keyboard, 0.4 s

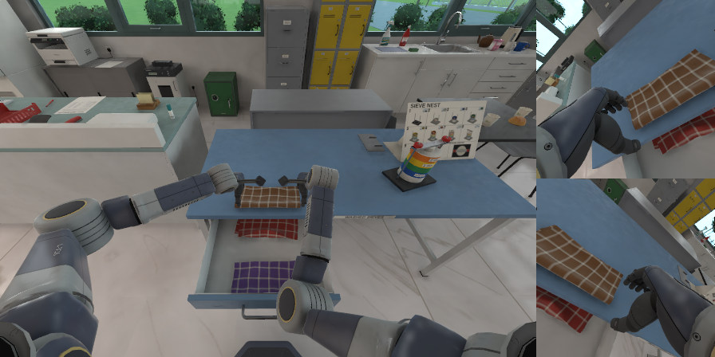R 130 570 496, -1 100 3, 0 -3 100, 70, tips 15 4 125, 21 90 125, 4 89 126, -13 90 122, -28 91 109. L -108 570 496, 0 100 4, 0 4 -100, 70, tips 15 -4 124, 21 -89 126, 4 -89 125, -13 -90 122, -27 -90 109. Base. Head 0 44. Camera 1478, 0 70 72, 100 0 0

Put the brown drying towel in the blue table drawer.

R> a3 f5 i6 z11 thumb 0 -5 0 index 0 4 0 middle 0 6 0 ring 0 5 0 little 0 5 -2 L> a2 f6 w1 i6 z10 thumb 0 5 0 index 0 -5 0 middle 0 -5 0 ring 0 -5 0 little 0 -5 -2
